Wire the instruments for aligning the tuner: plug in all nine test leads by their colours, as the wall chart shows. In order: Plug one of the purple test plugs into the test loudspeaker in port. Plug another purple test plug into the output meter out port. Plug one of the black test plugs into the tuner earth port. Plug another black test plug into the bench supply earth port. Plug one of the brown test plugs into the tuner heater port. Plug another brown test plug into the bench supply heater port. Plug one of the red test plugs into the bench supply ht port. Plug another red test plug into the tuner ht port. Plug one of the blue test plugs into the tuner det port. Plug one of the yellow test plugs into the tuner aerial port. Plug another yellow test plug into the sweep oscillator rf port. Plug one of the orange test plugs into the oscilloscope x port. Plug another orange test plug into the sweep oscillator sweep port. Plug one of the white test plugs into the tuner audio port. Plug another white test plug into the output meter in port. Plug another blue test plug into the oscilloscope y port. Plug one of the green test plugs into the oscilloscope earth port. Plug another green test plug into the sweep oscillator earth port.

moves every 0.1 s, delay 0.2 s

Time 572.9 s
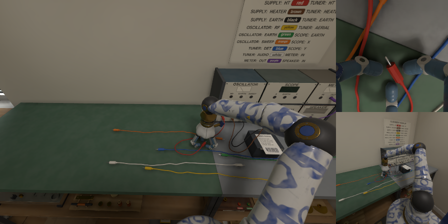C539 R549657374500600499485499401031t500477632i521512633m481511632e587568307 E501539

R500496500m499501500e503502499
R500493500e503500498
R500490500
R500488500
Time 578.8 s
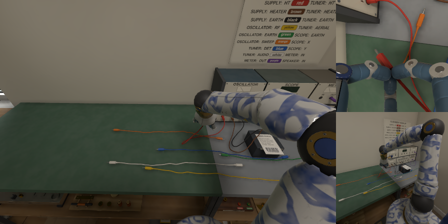C539 R557623384521583552459556428002t500490630i509503632m493501632e566542278 E501539

R563489516503494502500t500505497i488495492m513495491e545518495
R563489515503494502500t500505497i487495491m514495490
R562489515503493502500t500506496i486495490
R562489515503493502500t500507496i485494489m515494488
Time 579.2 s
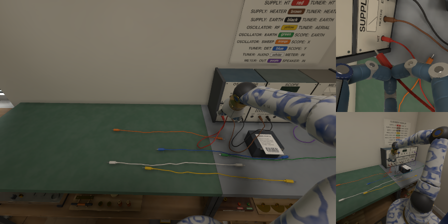C539 R584618391513581557464557426002t500490630i509502632m493501633e585550276 E501539

R562488515503494502500m516494488
R562489516503494501500t500508495i484494488m517493487
R561492516503493501500i483493487m518493486
R557498515503492502500t500509494i482493486m518492485
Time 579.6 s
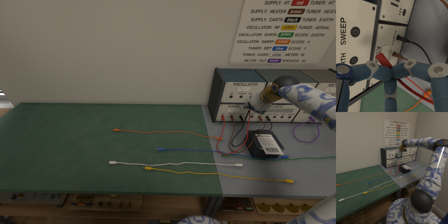C539 R611613398504579561470559425001t500491631i509502633m493501633e603565279 E501539

R543515511504492503500t500510493i482492485m519492484
R525533506504491503500i481492484m520491483
R508542502504491502500t500511492i480491483m521491482
R498544500504492502500i480491482m521490481
